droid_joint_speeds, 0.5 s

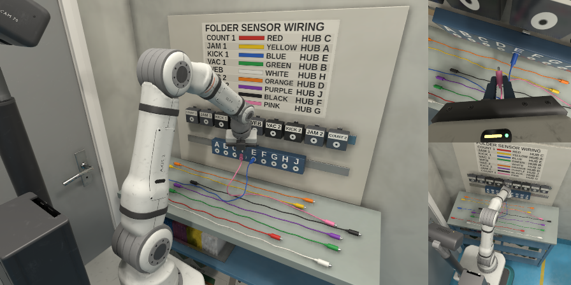R joints 1 14 111 16 38 -40, 585 32 172, 31 17 -94, 47 -88 0, 13. Torso joints 464. Base. Camera -228 -434 671, 73 53 -43, 58 -82 -3

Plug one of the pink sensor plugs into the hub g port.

[0.25, 0.17, -0.11, -0.17, -0.12, 0.48, 1.00, 0.000, 0.000, 0.000, 0.000]
